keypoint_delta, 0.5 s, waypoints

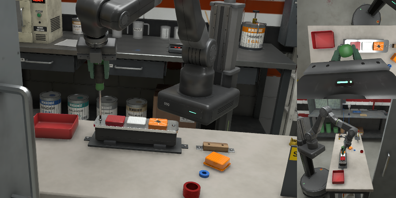R -136 315 1024, 1 92 40, 100 -1 0, 33. Base. Camera 546, 2 36 93, 100 -5 0

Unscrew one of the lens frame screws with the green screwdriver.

R526502507489501476418502496 B500500500
